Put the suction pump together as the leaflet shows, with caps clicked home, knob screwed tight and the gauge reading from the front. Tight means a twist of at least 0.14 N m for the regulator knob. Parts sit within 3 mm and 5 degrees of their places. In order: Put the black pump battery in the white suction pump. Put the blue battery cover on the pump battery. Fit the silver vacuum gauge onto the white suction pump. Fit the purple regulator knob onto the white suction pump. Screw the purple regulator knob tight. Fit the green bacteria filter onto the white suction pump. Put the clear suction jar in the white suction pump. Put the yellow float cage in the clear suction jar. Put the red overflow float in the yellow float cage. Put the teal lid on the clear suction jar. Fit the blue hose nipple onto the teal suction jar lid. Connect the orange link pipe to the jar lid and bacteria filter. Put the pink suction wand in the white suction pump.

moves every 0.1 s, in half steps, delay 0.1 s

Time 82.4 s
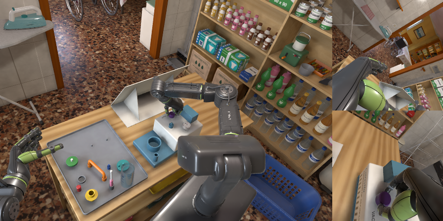C545 R544728471500600502596499527016t517526624i516567626m507545562r489543556l478542551e591665441 L437657363561500579577475441096t515512623i521394624m504394625r487393622l472396602e441699251

Rt499493500i500507500m500499503r500499502l500499501
Ri500508500m500499506r501497503l501498505
R502498498t499496500i499504500r500498506l500499503
Rt499499500m500500506r500499504l501498506
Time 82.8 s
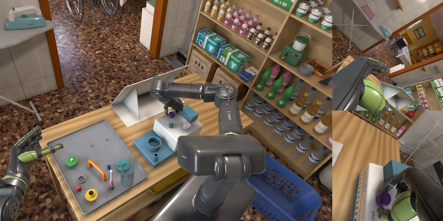C545 R544728471500600501596500527025t516519624i516574626m507544565r490541558l478541552e590665441 L437657363561500579577475441096t515512623i521394624m504394625r487393622l472396602e441699251

R502488500m500500506e496488499
R500472500r500500502e496472497
R500470500500476500500m499499503r500500502e506472497
R500482498500434500500r500500502l500500502e539484493
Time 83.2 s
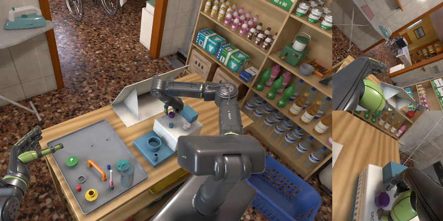C545 R544726471500600502596500527026t515518624i515576626m507544573r490540562l478539558e590662440 L437657363561500579577475441096t515512623i521394624m504394625r487393622l472396602e441699251

R503494496500404500500r500500502e566494489
R503498496500392498500r500500502
R502498498500390498500r500500502l501500500
R500498498498392500500
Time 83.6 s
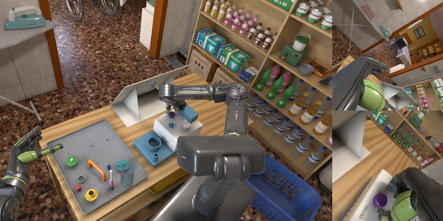C545 R544724471500600501563499578026t515518624i515576626m506543574r490540565l478539560e603661438 L437657363561500579577475441096t515512623i521394624m504394625r487393622l472396602e441699251

R500500498498392500500
R500498498500392500500
R502496498500396500500
R502496498500402500500
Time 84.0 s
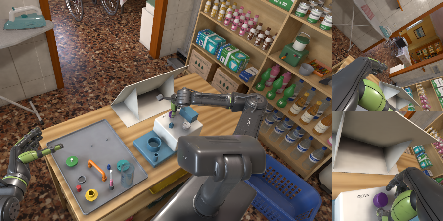C545 R544724471501600500498500600026t515518624i516576626m506543574r490540566l479539559e623667430 L437657363561500579577475441096t515512623i521394624m504394625r487393622l472396602e441699251

R500498498500410502500
R500498500500416502500
R502498502500420502500
R502498500500422500500
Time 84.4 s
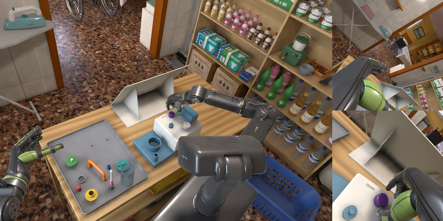C545 R544724471501600501428500569026t515518624i516576626m506543574r490540566l479539559e632671424 L437657363561500579577475441096t515512623i521394624m504394625r487393622l472396602e441699252

R502498498500422500500
R500496498500420500500
R500496498498416500500
R500496498498410498500e443476533
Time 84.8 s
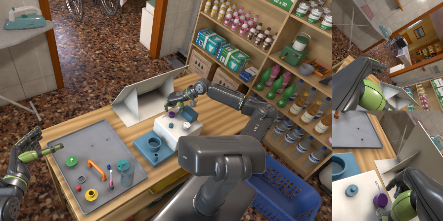C545 R544724471501600502402501518026t515518624i516576626m506543574r490540566l479539559e630670426 L437657364561500579577475441096t515512623i521394624m504394625r487393622l472396602e441699252

R500498498500404500500
R500496498500398500500
R501498496500392498500e399482543
R500496498500392498500
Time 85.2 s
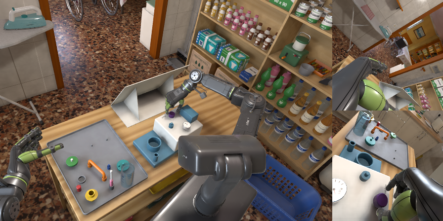C545 R544724471501600501413502451026t515518624i516576626m506543574r490540566l479539559e616666434 L437657364561500579577475441096t515512623i521394624m504394625r487393622l472396602e441699251

R500496498500392498500
R501498496498392498500e392496522
R501498496499390496500
R501498496501390496500e412490506
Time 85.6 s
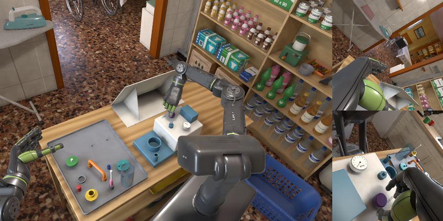C545 R544724471500600502475502403026t515518624i516576626m506543574r490540566l479539559e595664440 L437657364561500579577475441096t515512623i521394624m504394625r487393622l472396602e441699251

R503502496501408496500
R504510499500448498500
R504518499
R504518499502498498500
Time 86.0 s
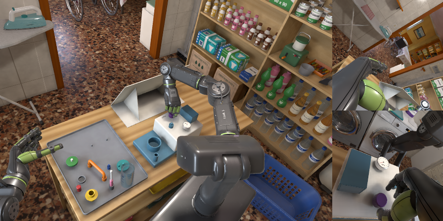C545 R544725471500600501536501407026t515518624i515576626m506543574r490540566l479539559e583663441 L437657363561500579577475441096t515512623i521394624m504394625r487393622l472396602e441699251

R502512498
hold
hold
hold
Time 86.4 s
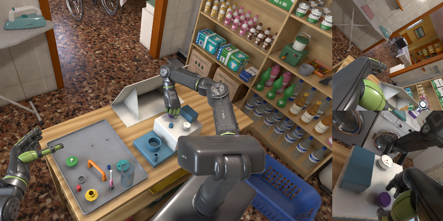C545 R544728471501600502537502407026t515518624i515576626m506543574r490540566l479539559e582664441 L437657363561500579577475441096t515512623i521394624m504394625r487393622l472396602e441699251

hold
hold
hold
R501496496
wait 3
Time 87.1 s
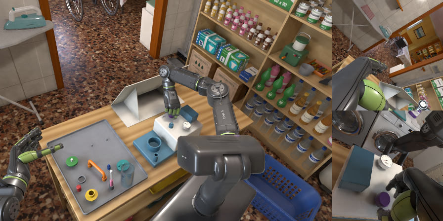C545 R544728471501600502537502407026t515518624i516576626m506543574r490540566l479539559e582664441 L437657363561500579577475441096t515512623i521394624m504394625r487393622l472396602e441699251

Rt500505500i500494500
hold
Ri500494500
Rt500504500i500494499
Ri500494500
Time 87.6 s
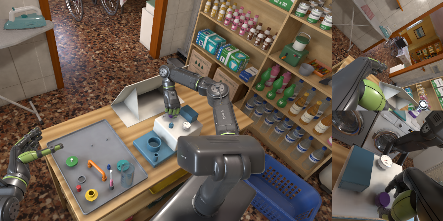C545 R544728471501600502537502407019t515522624i516570626m506543574r490540566l479539559e582664441 L437657363561500579577475441096t515512623i521394624m504394625r487393622l472396602e441699251

Rt500499500
Rt500502500i500499500
Rt500509498i500492497m500500499r500500499l500500499
Rt501517496i501486495m501500497r500500497l500500497
Rt501519495i502483495l501500497
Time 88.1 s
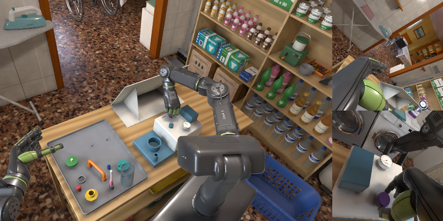C545 R544728471501600502537502407016t515523624i516567625m506543574r490540566l479539559e582664441 L437657363561500579577475441096t515512623i521394624m504394625r487393622l472396602e441699251

R500498498500516500500t502519495i503483495m500500497r500500497
R500498498500558502500t501519495m500500497r500500497l501501497
R502498498502592502500m500500497e551502499
R502498498502606502500m500500497r500500497
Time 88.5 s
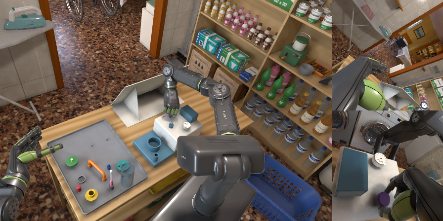C545 R544728471501600502509502400014t515525624i516566625m506543569r490540561l479540555e585665441 L437657363561500579577475441096t515512623i521394624m504394625r487393622l472396602e441699251

R503498496502608502500t503518495m500500497r500501497l500500498
R503498496502610502500
R503498496502608502500t505519496m500500497r500501497l500500498e603500471
R503498496501608504500
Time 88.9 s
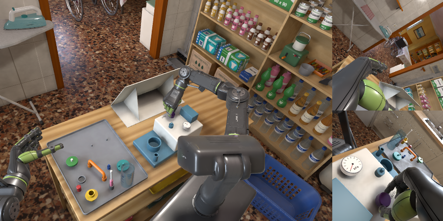C545 R544728471502600502436503424014t513525624i516566625m507543566r490541558l479540553e603666438 L437657364561500579577475441096t515512623i521394624m504394625r487393622l472396602e441699251

R503498496501606504500
R503500496502600502500t506519495m500501499r500501499l500501499
R503500494502594502500
R501500494502586502500
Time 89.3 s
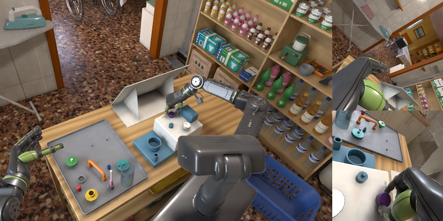C545 R544728471502600501401502489014t513526624i516566625m507544564r490541557l478540552e623668430 L437657363561500579577475441096t515512623i521394624m504394625r487393622l472396602e441699251

R501500494500578502500t506517495m500501499r499502499l500501499
R501500494500574500500
R501500492502574500500
R499500492502574500500
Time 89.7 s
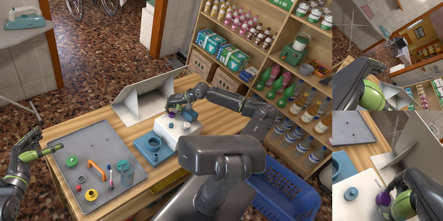C545 R544728471501600500411501546014t513526624i516567625m506545563r490543556l478542551e632671424 L437657364561500579577475441096t515512623i521394624m504394625r487393622l472396602e441699251

R499500492502576500500
R499498494502580500500
R499498494502584500500
R499498494500592498500e443476535
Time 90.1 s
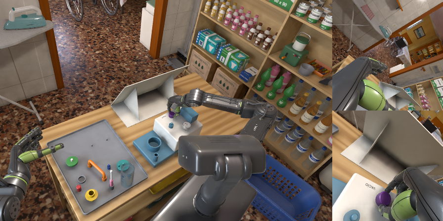C545 R544728471500600501450499587014t514527624i516567625m506545563r490543556l478542550e631671425 L437657364561500579577475441096t515512623i521394624m504394625r487393622l472396602e441699251

R499500494500602498500
R499498496502608498500t506515496i502481494e407464548
R499498496502608498500
R499498496502608498500
